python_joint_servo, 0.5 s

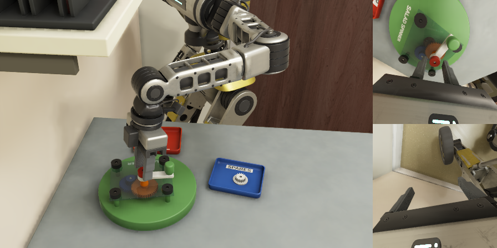R joints -42 9 -1 83 9 -41 0, 42 -271 459, 0 0 -100, 0 100 0, 110. L joints 119 76 -121 82 -84 80 5, 446 510 946, 13 0 -99, -2 100 0, 38. Torso joints 377. Base. Camera 660 1136 1532, -37 -73 -58, -89 45 0
right.servo_j([-0.730, 0.160, -0.023, 1.445, 0.162, -0.713, 0.002])
right.gripper.move(0.110)
left.servo_j([2.069, 1.332, -2.120, 1.428, -1.460, 1.397, 0.080])
left.gripper.move(0.038)
torso.move(0.377)
base.move(0.000, 0.000, 0.000)

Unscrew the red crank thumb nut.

right.servo_j([-0.732, 0.160, -0.022, 1.448, 0.161, -0.715, 0.003])
left.servo_j([2.031, 1.257, -2.118, 1.307, -1.368, 1.468, -0.911])
